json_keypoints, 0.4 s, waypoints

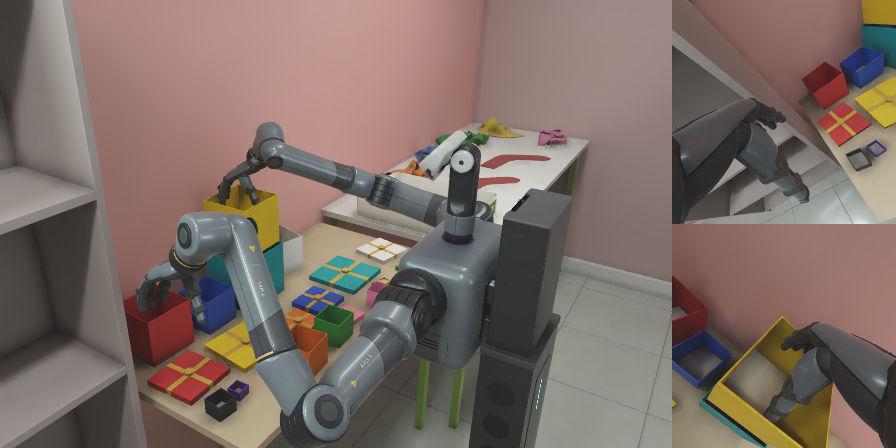R 708 -35 1055, -4 0 -100, 99 14 -4, 96, tips 11 -9 123, 28 97 125, 6 113 124, -19 114 118. L 428 462 1075, 0 0 -100, -100 0 0, 96, tips 17 13 122, 29 -106 123, 6 -107 125, -18 -107 121. Base. Camera -346 1114 1698, 49 -77 -42, -84 -54 1
{"right": {"points": [712.3, -35.6, 1174.4, 650.3, -43.4, 1056.7, 765.1, -27.1, 1052.3], "thumb": [10.8, -8.5, 122.5], "index": [28.2, 97.4, 125.0], "middle": [5.6, 113.3, 124.0], "ring": [-18.7, 114.0, 117.5]}, "left": {"points": [428.1, 462.5, 1194.6, 370.0, 462.4, 1074.6, 486.0, 462.4, 1074.5], "thumb": [16.8, 12.6, 122.0], "index": [29.1, -106.0, 123.5], "middle": [5.6, -106.9, 124.6], "ring": [-18.0, -107.0, 121.0]}, "base": [0.0, 0.0, 0.000]}

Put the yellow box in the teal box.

{"right": {"points": [713.0, -37.3, 1154.5, 651.0, -45.3, 1036.8, 765.7, -28.7, 1032.4], "thumb": [13.4, -32.9, 111.4], "index": [27.9, 98.0, 124.9], "middle": [5.6, 124.6, 119.0], "ring": [-19.5, 123.7, 111.9]}, "left": {"points": [427.7, 462.4, 1194.8, 369.7, 462.3, 1074.9, 485.7, 462.3, 1074.8]}, "base": [-0.2, 0.0, 0.000]}
